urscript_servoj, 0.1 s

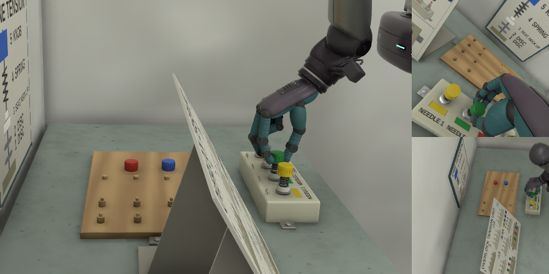R joints -40 65 -24 143 -6 -60 33, 338 60 75, 0 0 -100, 99 14 0, 15, tips 15 30 124, 24 61 125, 5 60 124, -10 42 56, -22 42 51. Torso joints 842. Base. Camera 511 1062 423, -4 -95 -30, -100 3 5
servoj([-0.6966, 1.1266, -0.4173, 2.4988, -0.1038, -1.0513, 0.5681])
rq_move(215)
set_thumb([0.015, 0.030, 0.124])
set_index([0.024, 0.061, 0.125])
set_middle([0.005, 0.060, 0.124])
set_ring([-0.010, 0.042, 0.056])
set_little([-0.022, 0.042, 0.051])
set_torso([0.842])
set_base([0.000, 0.000, 0.0000])

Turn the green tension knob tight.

servoj([-0.8457, 1.0436, -0.3089, 2.4596, 0.4643, -0.7155, 0.6784])
rq_move(254)
set_thumb([0.018, 0.052, 0.117])
set_index([0.022, 0.051, 0.122])
set_middle([0.005, 0.052, 0.121])
set_ring([-0.010, 0.042, 0.057])
set_base([0.000, 0.000, -0.0002])
